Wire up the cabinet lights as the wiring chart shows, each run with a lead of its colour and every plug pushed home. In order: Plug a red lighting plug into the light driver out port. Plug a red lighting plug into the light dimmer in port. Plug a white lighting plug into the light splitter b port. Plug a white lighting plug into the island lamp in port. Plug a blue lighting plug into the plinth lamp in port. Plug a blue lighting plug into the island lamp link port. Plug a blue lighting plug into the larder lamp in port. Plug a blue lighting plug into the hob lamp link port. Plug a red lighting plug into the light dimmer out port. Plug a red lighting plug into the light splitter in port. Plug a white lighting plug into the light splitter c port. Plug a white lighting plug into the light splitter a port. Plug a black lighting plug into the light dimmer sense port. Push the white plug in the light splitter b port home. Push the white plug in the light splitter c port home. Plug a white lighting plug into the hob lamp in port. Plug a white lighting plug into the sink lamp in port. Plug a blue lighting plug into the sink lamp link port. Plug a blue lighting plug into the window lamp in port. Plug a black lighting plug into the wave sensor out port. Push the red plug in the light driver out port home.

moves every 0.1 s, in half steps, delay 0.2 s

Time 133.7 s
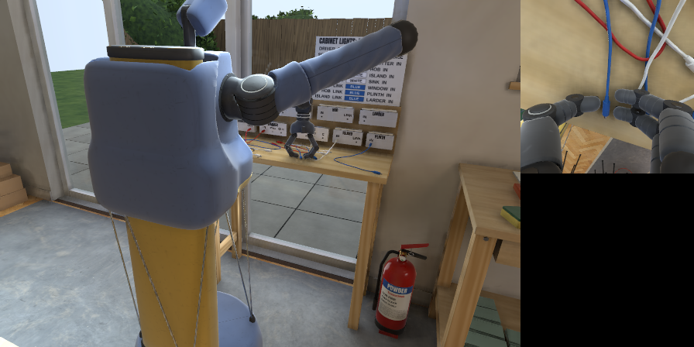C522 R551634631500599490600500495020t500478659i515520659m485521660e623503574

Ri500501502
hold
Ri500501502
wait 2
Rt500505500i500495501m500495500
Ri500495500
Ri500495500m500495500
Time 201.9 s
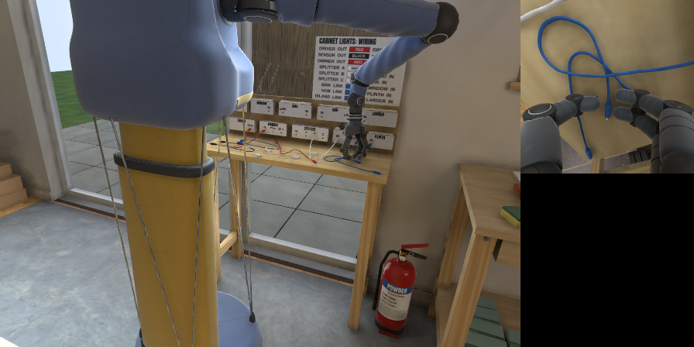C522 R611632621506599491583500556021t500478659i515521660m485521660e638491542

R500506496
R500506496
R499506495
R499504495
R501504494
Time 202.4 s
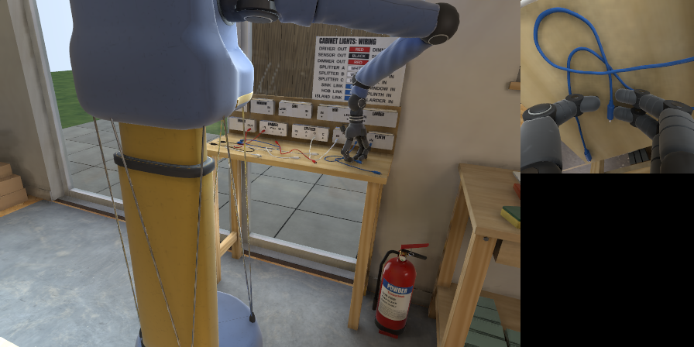C522 R612634620506599491583500556021t500478659i515521660m485521660e638492541

R497500501
Ri500500501
hold
hold
hold
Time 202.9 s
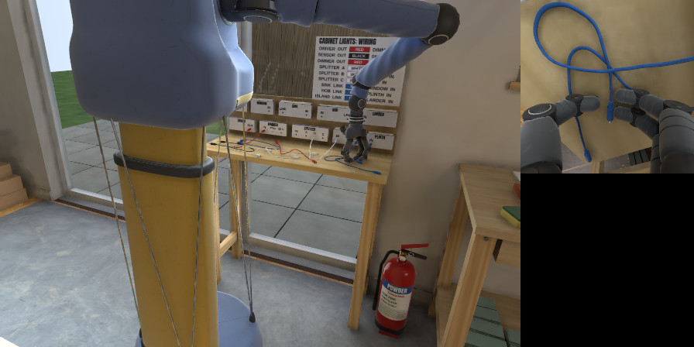C522 R612634620506599492583500556020t500478659i515521660m485521660e638492541

hold
Rt500501500i500499500m500499500
R499500497t500505500i500495500m500495500
hold
Rt500504500i500495500m500495500
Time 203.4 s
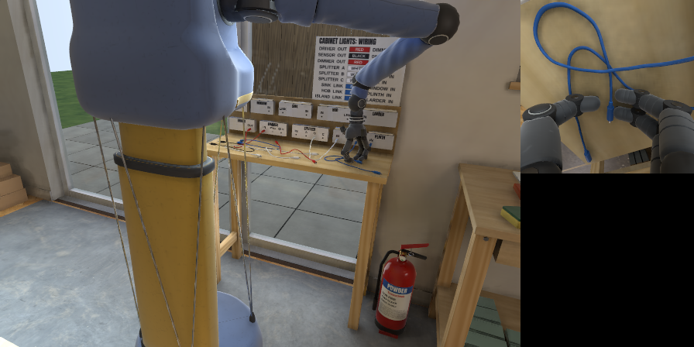C522 R612634620506599492583500556018t500479659i515519660m485520660e638492541

Rt500503500i500495500m500495500
Rt500503500i500495500m500495500
Rt500503500i500495500m500495500
Rt500504500i500495500m500495500
Rt500504500i500495500m500495500
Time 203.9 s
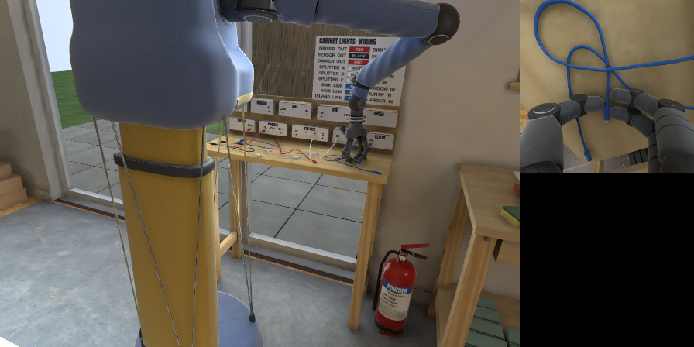C522 R612634620506599491583500556006t500484659i515513660m485513660e638492541

Rt500501500i500495500m500501500
Rt500499500i500495500m500501500
R498502499i500494499
Rt500503499i500499499m500497499
Rt500504498i500499498m500496498
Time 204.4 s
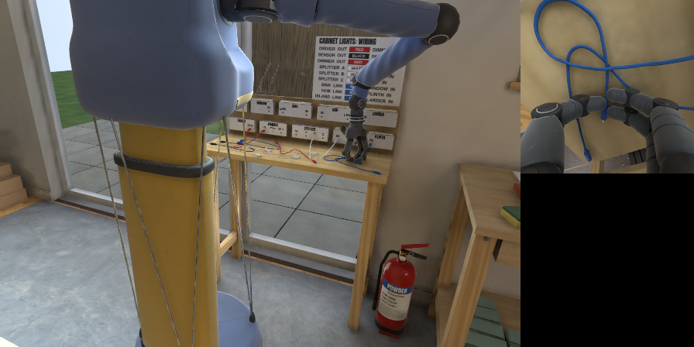C522 R612634620506599491583500556001t500486659i515507661m485512660e638492541

R497502498
Rt500504498
hold
hold
R498502499
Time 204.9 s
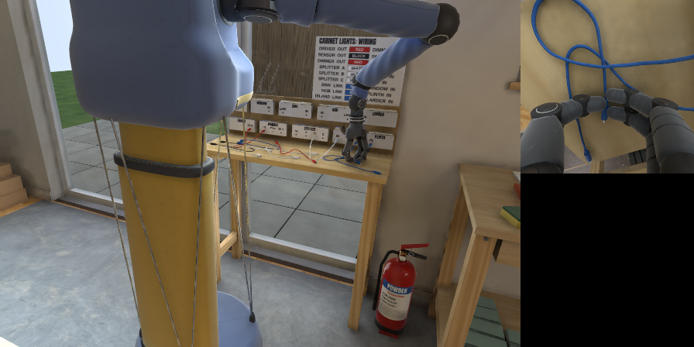C522 R612634620506599491583500556000t500487659i515507660m485511660e638492541

hold
hold
hold
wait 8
R498494499
R498486499
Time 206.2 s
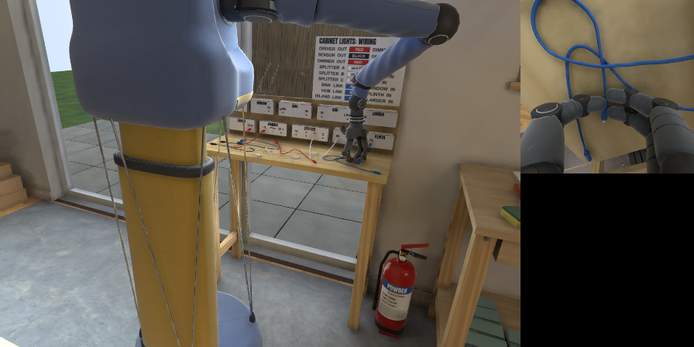C522 R612634620506599491583500556000t500487659i515507660m485511660e638492541

R497474501m500496499
R498466503500498500500t500504498i500497499
R499466506500488500500i500497498m500495498
R502470508498476499500t500505497i500496498
R503472511498462499500t500506497
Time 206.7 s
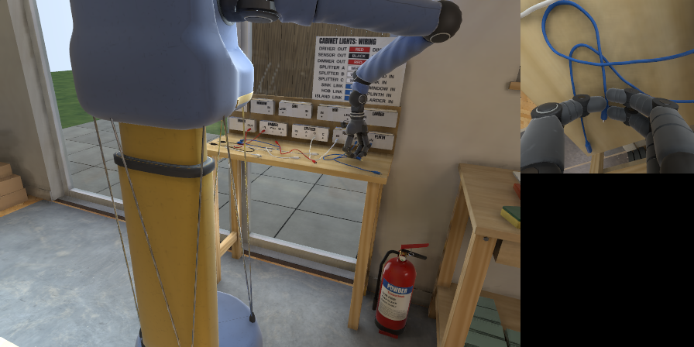C522 R613627621506599492579500561000t500487659i515507660m485511660e639490539

R504472514500452500500m500494497
R503470515500444500500t500507496i500496497e502480501
R504468516501440498500i500495497m500493497e501476503
R505468519501440498500t500508496
R506468517498440499500t500508495i500494497m500492496
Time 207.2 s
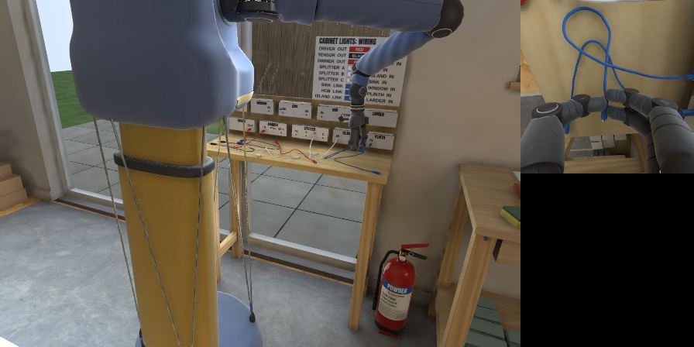C522 R614619625510599495547500589000t500487659i515506660m485511660e639485539

R507468520498440499500
R507466520500438500500t500509494i500494496m500491495
R506468517500438500500
R506468517500438500500e503480488
R506468522501438498500t500510494i500493496m500490495
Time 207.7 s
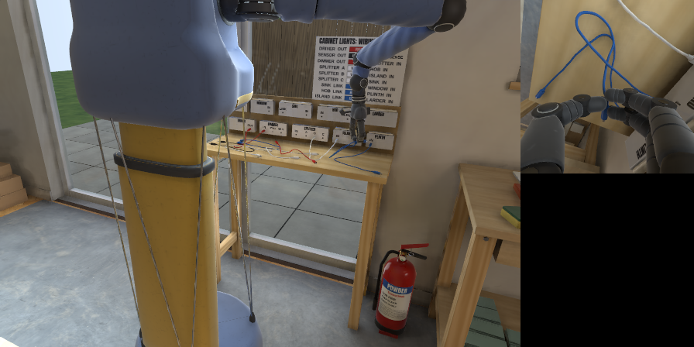C522 R617610631512599501486500599000t500488659i515505660m485511661e639482537

R507466520501438498500
R508468518500438500500t500511493m500489494
R508470518500440500500t500512493i500492495
R507472520500442500500e502488489
R507476520502446501500t500513492i500492495m500487494e500484493
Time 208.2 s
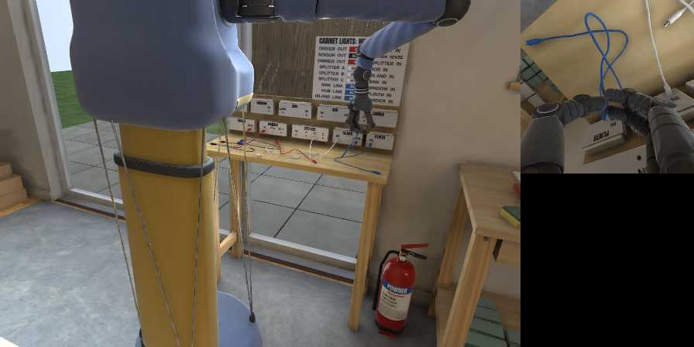C522 R619602636510599507438500579000t500488659i515505659m485511661e640478534

R508480521502454501500
R508484521500462500500t500513491i500491494m500486493
R511484529501470498500
R514486536501478498500t500515490i500490494m500486492
R512492530500484500500
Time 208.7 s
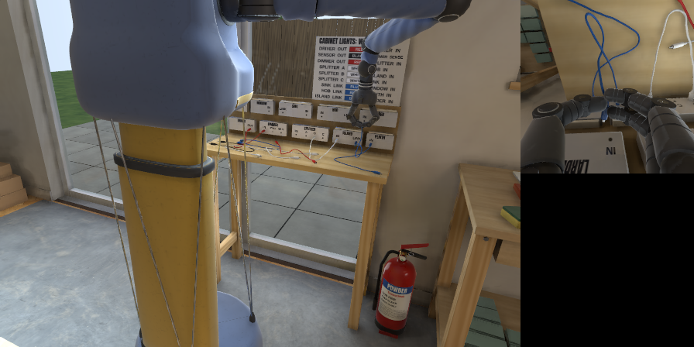C522 R622596644506599511411500547000t500488659i515504659m485511661e640475535

R508496521500490500500
R502498513501494498500
R499498506501496498500
R499498502
R499500502
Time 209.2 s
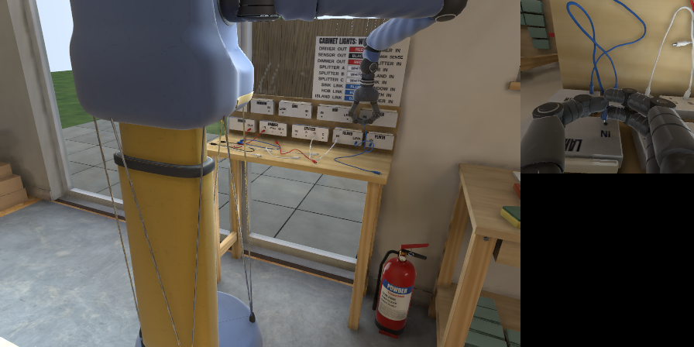C522 R624596648506599511408501539000t500489659i515504660m485511661e639475539

hold
R498500499
hold
hold
hold
hold
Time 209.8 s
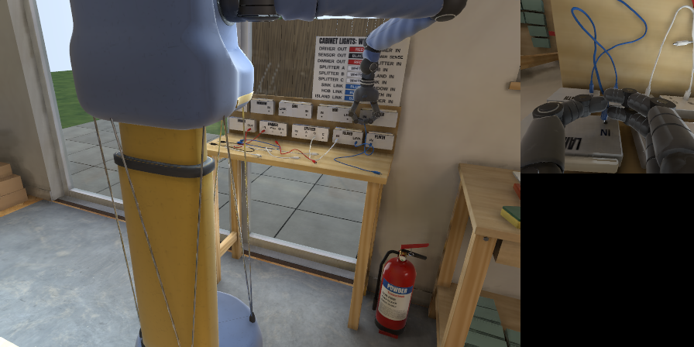C522 R625596648506599512408501540000t500489659i515504660m485511661e639475539

hold
R495496492
R490496485
R484502479499500502500
R480514479
R476534486
R473556495e499516518
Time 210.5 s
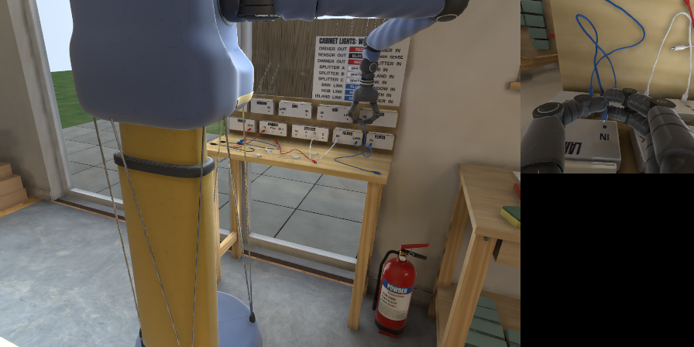C522 R622596645505599511408500540000t500489659i515504660m485511661e640475536

R468576502499502502500e497518537
R464590502
R467590501
R469584501500500500500
R478570501
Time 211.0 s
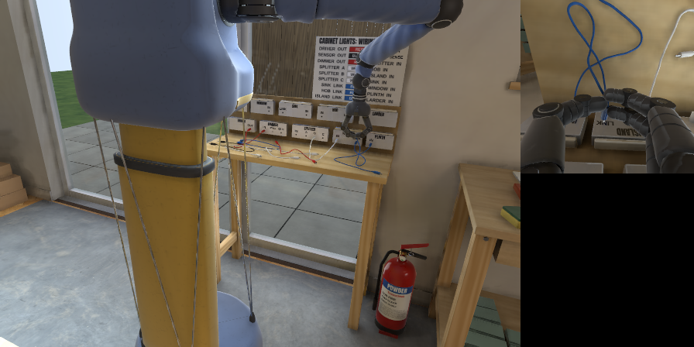C522 R614619645504599510409500540000t500489659i515504660m485511661e639482545

R486558501
R492542498
R497526498
R498512499
hold
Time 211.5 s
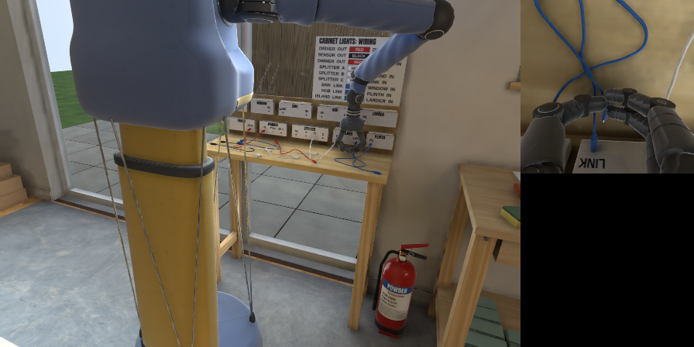C522 R612631645504599509409500540000t500489659i515504659m485511661e638489550

hold
hold
R498504499
R498508499e499498506
R497512498
R498512496
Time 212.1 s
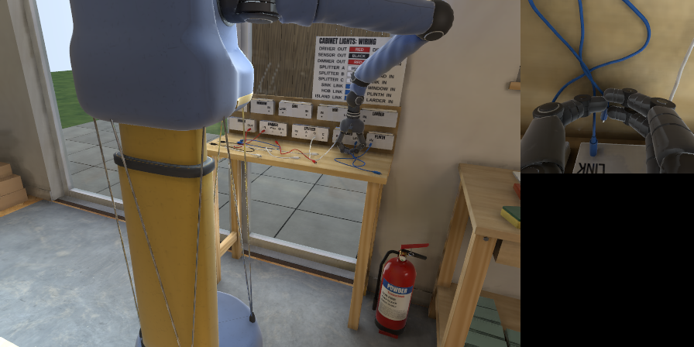C522 R612632646504599510409500540000t500489659i515504659m485511661e638489550

R498512496
R498510499
R498508499
R498500499
hold
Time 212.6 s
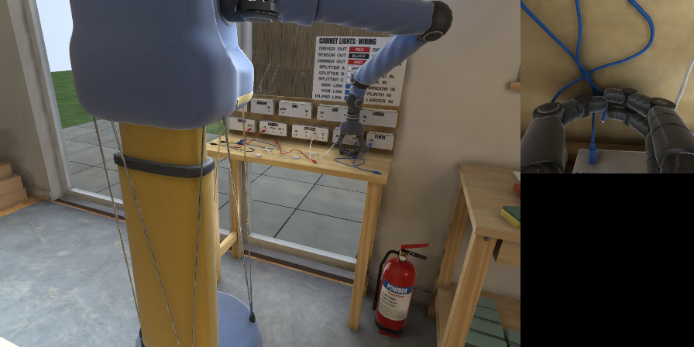C522 R612634645504599510408500540000t500489659i515504659m485510661e637490551

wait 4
Ri500490494m500486492
Rt500511492i500493495m500489493
Rt500503496i500502498m500497496
Rt500494500i500511501m500505499
Rt500492501i500513502m500507500
Rt500492501i500512502m500507501
Rt500493501i500506501
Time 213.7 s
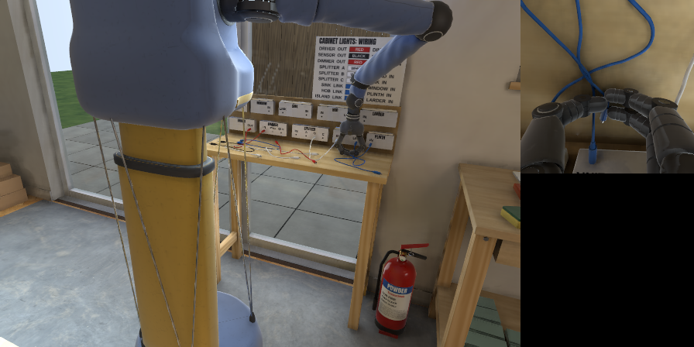C522 R612634645504599510409500540005t500485658i515512659m485514660e637490551

Ri500502500m500501500
hold
hold
hold
hold
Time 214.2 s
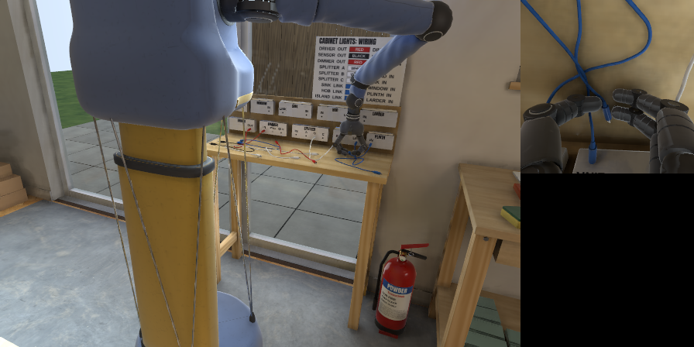C522 R612634645504599510408500540015t500480658i515517660m485518660e637490551

Rt500500502
R499500502
R500500504
R501500505t500500501
R502500508
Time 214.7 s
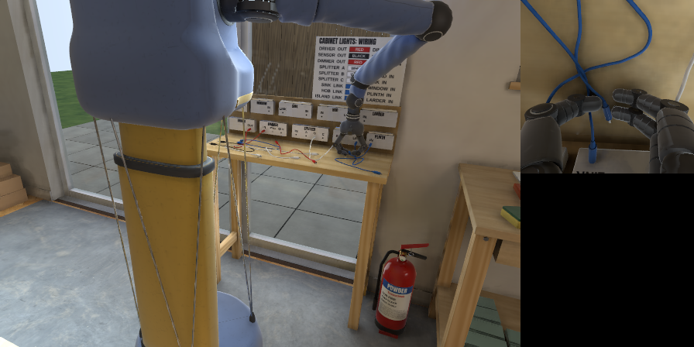C522 R612634646504599510409500540015t500480659i515517660m485518660e637490551

hold
Rt500501500
hold
hold
hold
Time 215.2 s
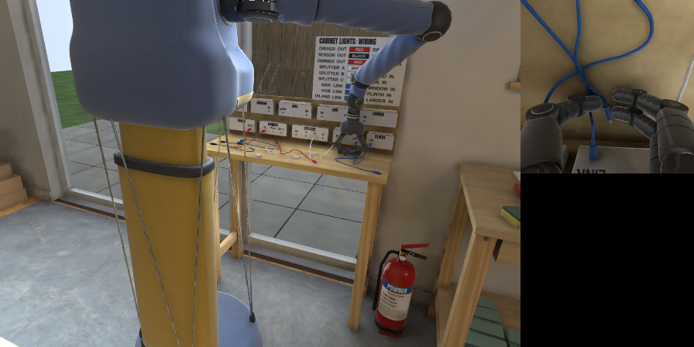C522 R613634647504599510409500541014t500481659i515517660m485518660e637490552

Rt500505499i500495500m500495500
R497502501
Rt500505499i500495500m500495500
Rt500504500i500495500m500495500
Ri500495500m500498500
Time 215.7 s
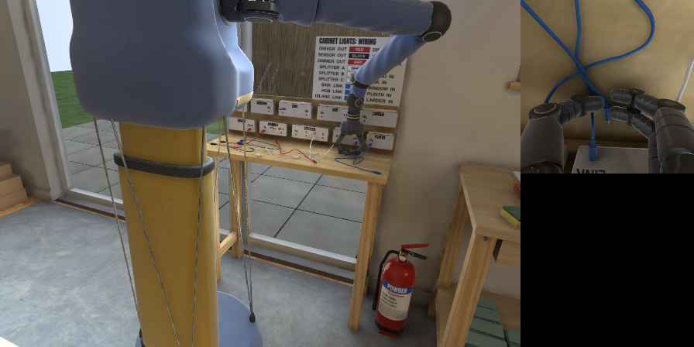C522 R612634647504599510409500540005t500486659i515512660m485513660e637490552

Rt500499500i500495500m500500499
Ri500495500
R498502499i500495500
Rt500501500i500500499
Rt500504498i500499499m500497499
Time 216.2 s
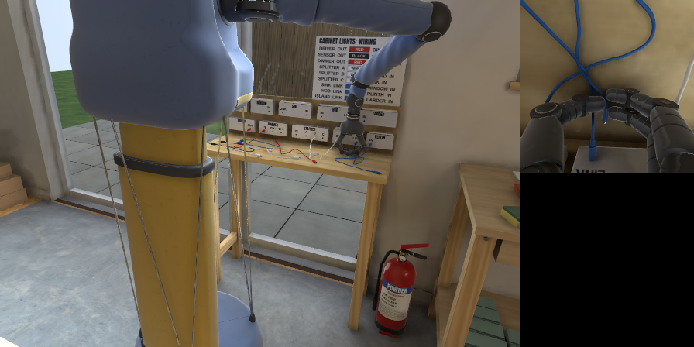C522 R612634647504599510409500540001t500486658i515505660m485512660e637490552

hold
Rt500503499
hold
R497502501t500503499i500499499m500497499
Ri500498499
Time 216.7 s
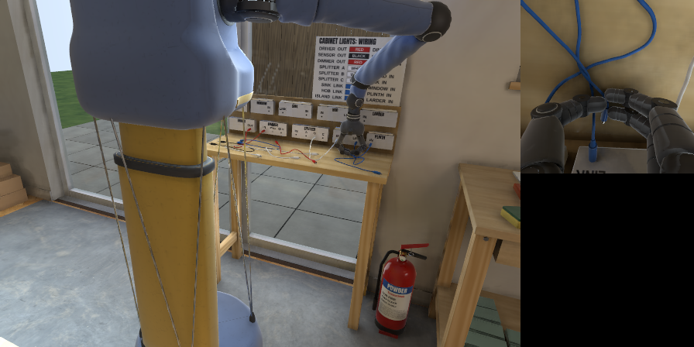C522 R613634647504599510409500540000t500488658i515505659m485512659e637490552

Rt500504498m500496499
Ri500497499
Rt500505498
Rm500495498
Rt500506497i500497498
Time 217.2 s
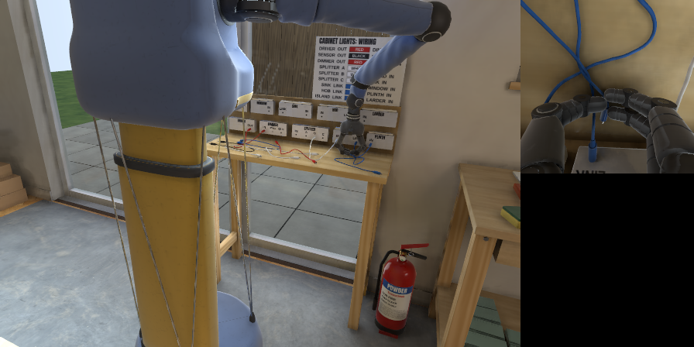C522 R613634647504599510409500540000t500488658i515504659m485511660e637490552

Ri500496498m500494498
R498498499t500507496m500493497
R498492499i500495497
R498482499t500508495
R498468499i500494497m500492496
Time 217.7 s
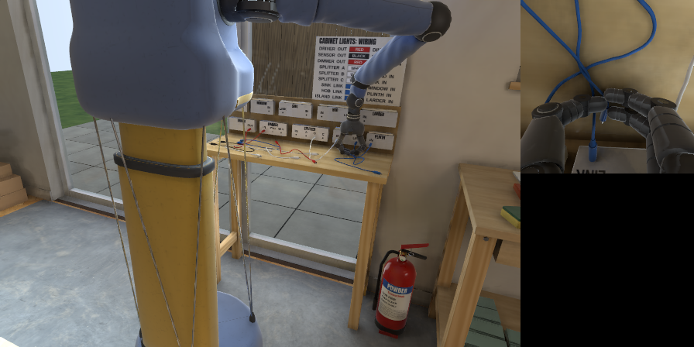C522 R613633647504599510409500540000t500489658i515504659m485511660e637490552

R502456497t500509495
R509440493
R516424493t500510494i500493496m500491496
R525410489501498498500e508462456
R529404487t500511493i500492495m500490495e507460453
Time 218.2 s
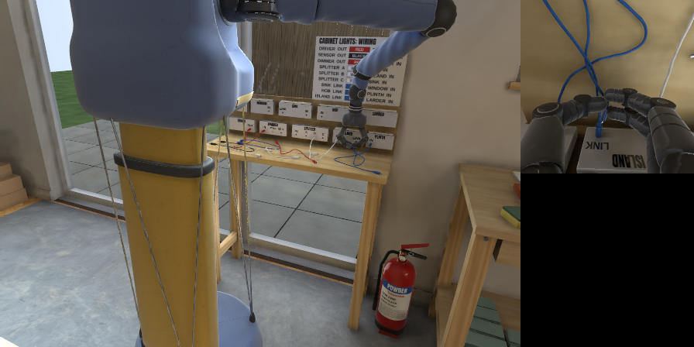C522 R615620646504599510409499540000t500489658i515504659m485511660e638485546

R528410488i500491495e505462459
R525424494500500500500t500512492m500489494e503470472
R522442506
R517462515
R512480519t500513492m500489494
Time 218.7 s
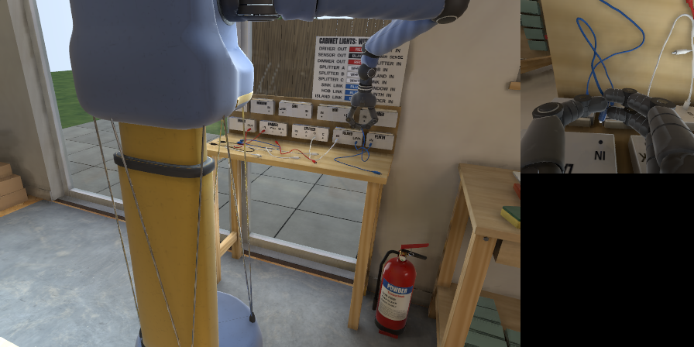C522 R623597645504599512408499540000t500489658i515504659m485510660e640476536

R505492515t500510494i500493496m500492496
R503496511t500507496i500495497m500494497
R501498505
hold
R497500501
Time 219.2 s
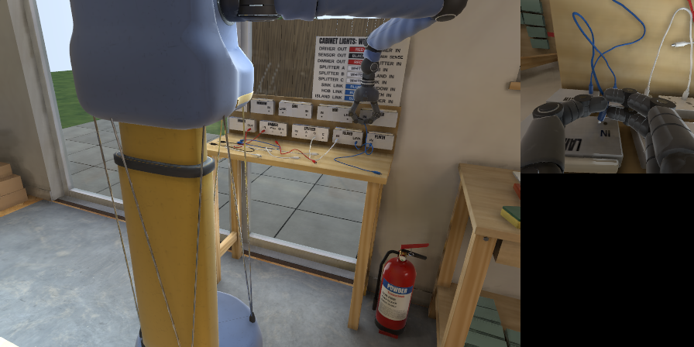C522 R625596648504599511408499540000t500489659i515504660m485510660e639475539

hold
hold
hold
hold
hold
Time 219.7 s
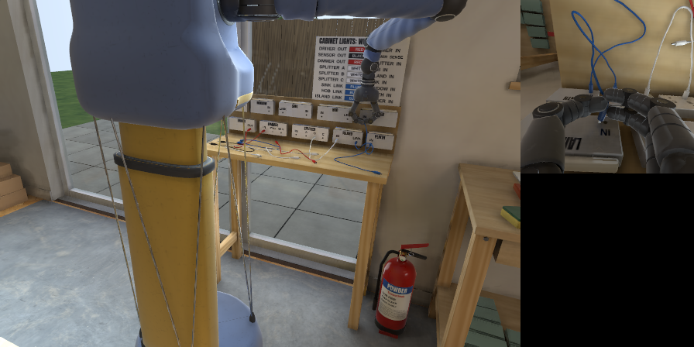C522 R625596649504599511408500540000t500489659i515504660m485510660e639475539

R498500499500498500500t500508495
R500500500498494499500i500494497m500493496
R501498503497492498500
R501498505496492500500
R503500506t500509495
R503500511500498500500t500510493i500492495m500491495
R504498514t500512492i500491494m500490494
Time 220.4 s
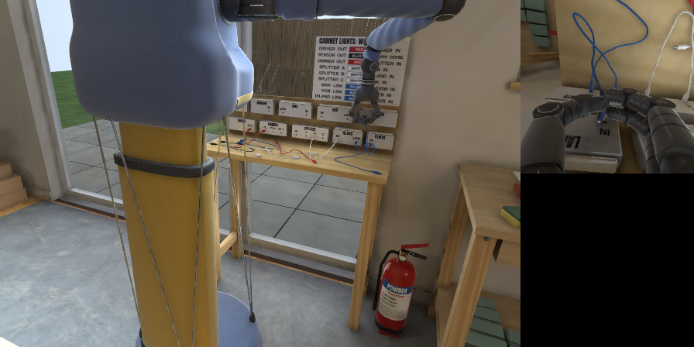C522 R625596649504600509406501535000t500489659i515504660m485510660e639475541

R504498516t500513492i500490494m500488494
R497500501500500500500t500514490i500488493m500487493
Rt500515490m500486492
hold
hold
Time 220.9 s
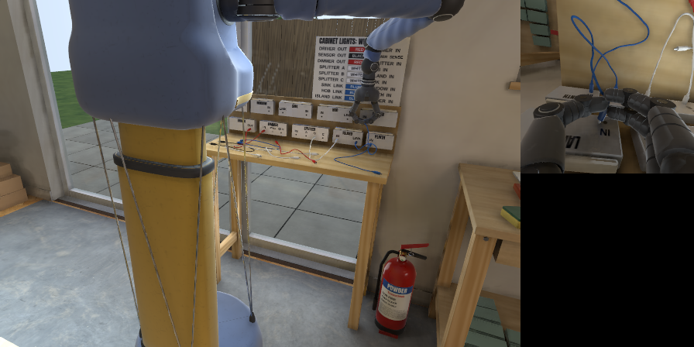C522 R625596649504600509406501534000t500490659i515504660m485510661e639475541

Ri500487492
hold
Rt500516489m500485492
hold
hold
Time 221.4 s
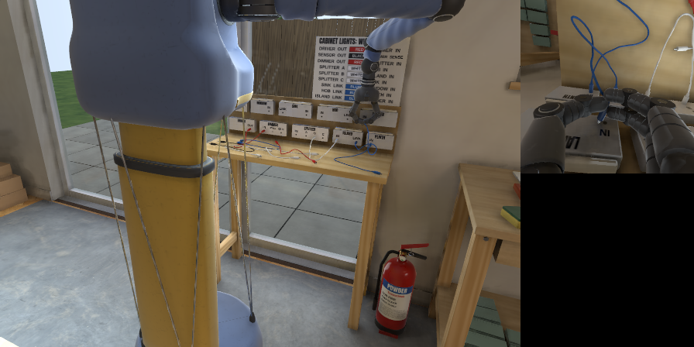C522 R625596649504600509406501534000t500490659i515504660m485510661e639475541

R497496498
R494496494
R492498490
R493500491t500513491i500489494m500488493
R495500492t500510494i500492496m500491495
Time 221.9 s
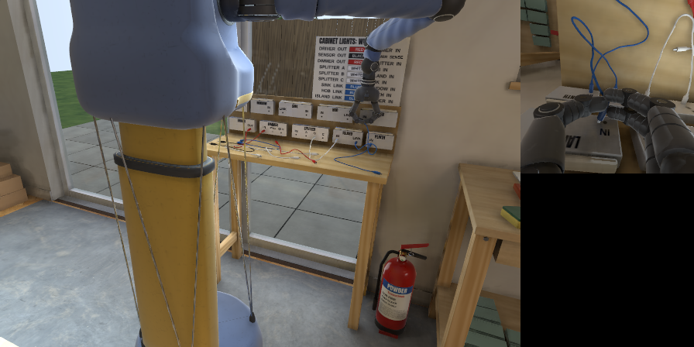C522 R625596648504600509406501534000t500490659i515504660m485510661e639475540

Rt500508495i500494497m500492496
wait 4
R497498498
hold
hold
hold
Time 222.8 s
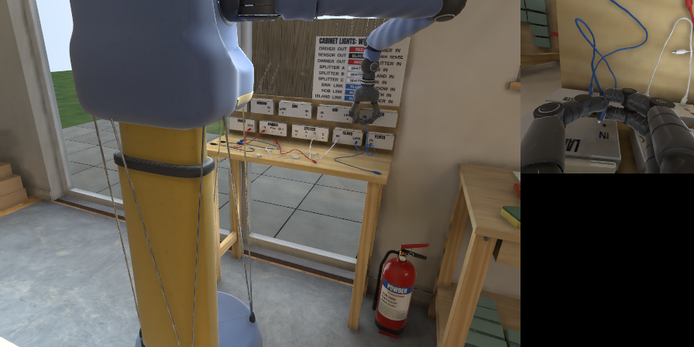C522 R624596647504600509406501534000t500489659i515504660m485510661e639475539

R497500501
R500500504
R499500509
R501500510
R501500510
R503498511
R503498511t500510494i500493496m500492495
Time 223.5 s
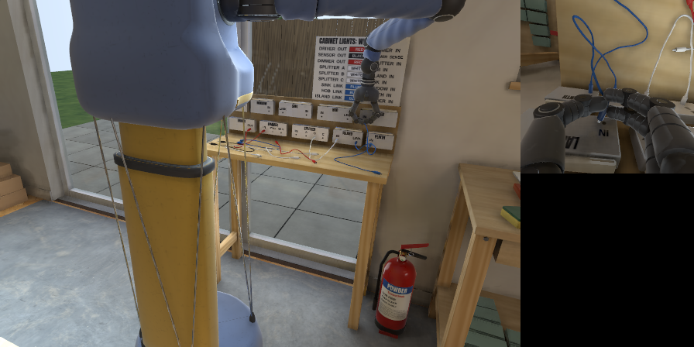C522 R625596649504600509406501534000t500489660i515504660m485510661e639475541

R504498514t500511493i500492495m500490494
R504498516t500513491i500490494m500489493
R498500499t500515490i500488493m500487492
R498498499t500515489m500486491
hold
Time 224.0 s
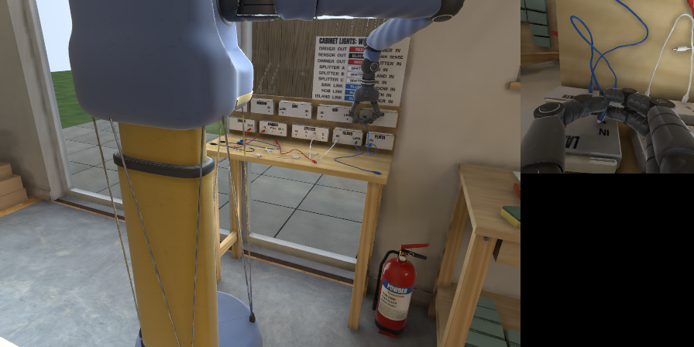C522 R625596649504600509406501535000t500490659i515504660m485510661e639475541

hold
Rm500486492
hold
Rt500516488i500487492
Rm500485491
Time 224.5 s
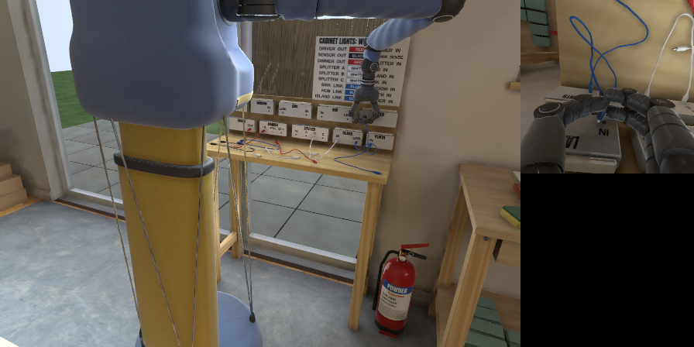C522 R625596649504600509406501534000t500490659i515504660m485510661e639475541

R496498495t500515490i500488493m500486492
R492498486m500487492
R488500472t500513491i500490494m500488493
R489504459500498500500t500510494i500492496m500491495
R501516443500496500500t500507495i500495497m500493496
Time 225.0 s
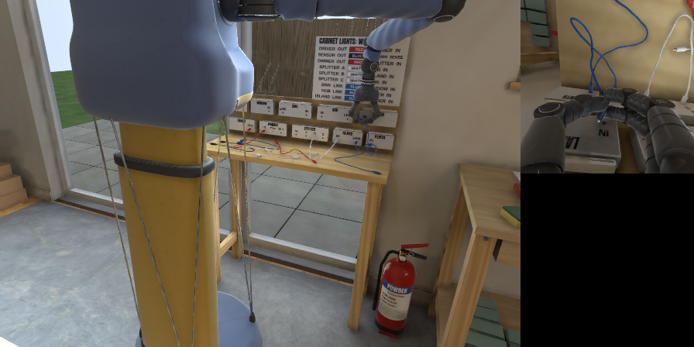C522 R624596647504600509406501534000t500490659i515504660m485510661e639476539

R515530432502494501500
R528542421502490501500
R536550415500488500500
R538560420500488500500
R532570430503490499500t500507496e495514446
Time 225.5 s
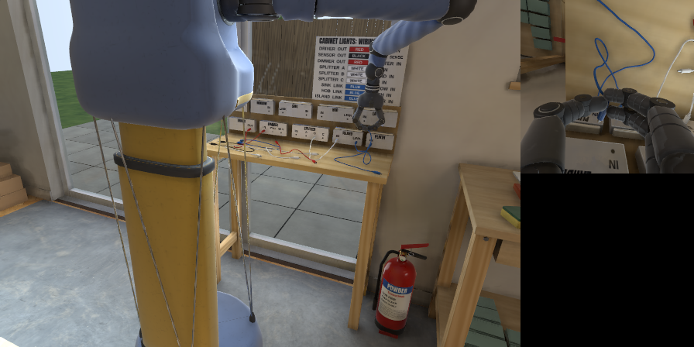C522 R629605628503600509404500527000t500489660i515504660m485510661e640479521

R522580450503490499500t500508495i500494497e496514475
R511582469502490501500t500509494i500493496m500492495e499514497
R500572488500492500500t500510493i500492496m500491495
R498556496501494498500t500512492i500491495m500490494
R497536498m500489493
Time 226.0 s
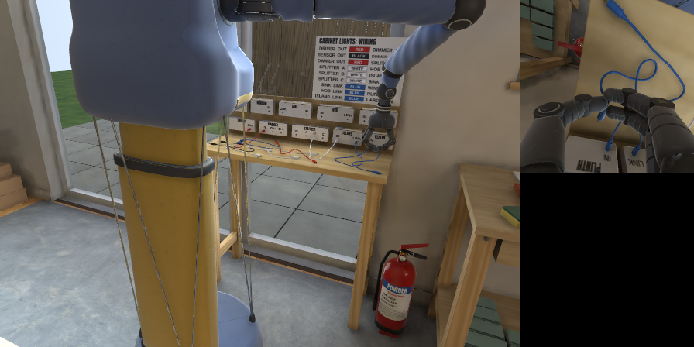C522 R635623617501599510402500519000t500489660i515504660m485510661e639483516

R497522498503498499500t500513491i500490494
R496510500t500512492i500491495m500490494
Rt500508495i500494497m500492496
R498500499t500507496i500495498m500494497
hold
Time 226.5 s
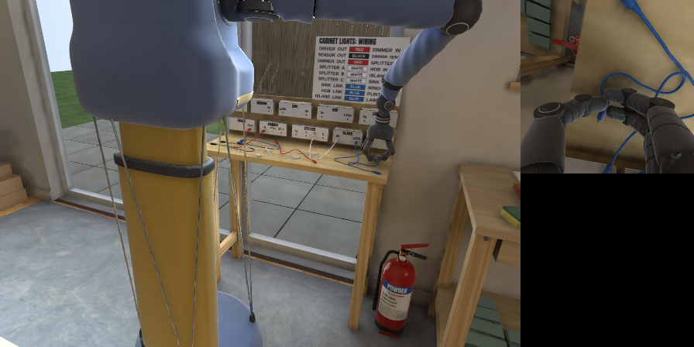C522 R635631617502599511401500517000t500489660i515504660m485510661e639485517

hold
R497504498i500495497
R495508497
R495508497
R498506496
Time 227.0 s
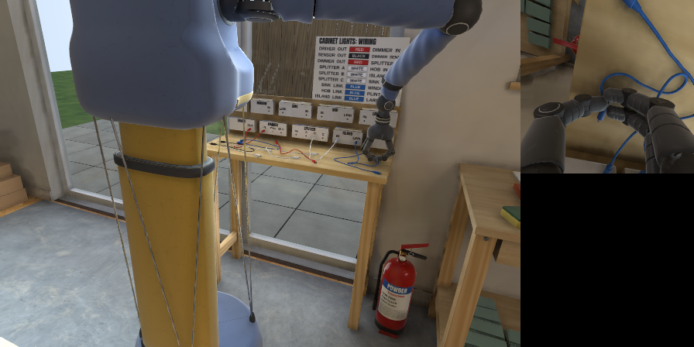C522 R635631617502599511401500517000t500489660i515504660m485510661e639485518

R497506498
R497508498
R498506499
R498506499
R498506499
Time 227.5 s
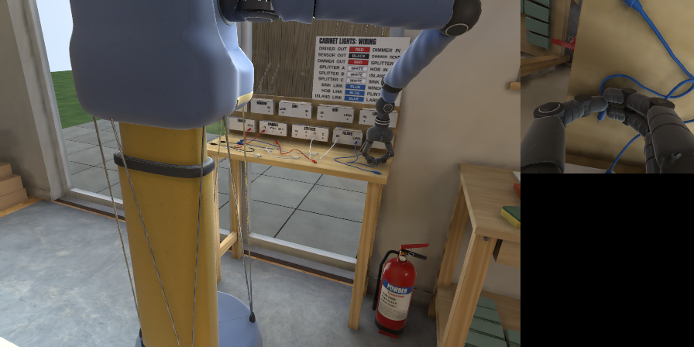C522 R634634616502599511401500517000t500489660i515504660m485510661e639486518

R498500499
R498498499t500505497i500497499m500496498
Ri500497498
Ri500496498m500495497
hold
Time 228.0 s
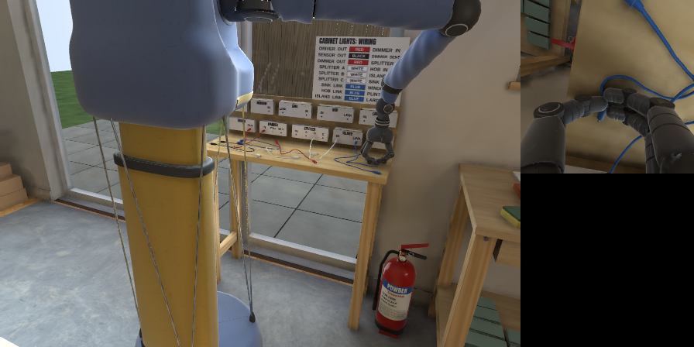C522 R634634616502599511401500517000t500489660i515504660m485510661e639486518

Rt500507496m500494497
hold
Rt500502497i500501499m500499498
Rt500493500i500511500m500507499
Rt500488499i500518500m500512499
Rt500487500i500518500m500513500
Rt500492499i500511500m500508500
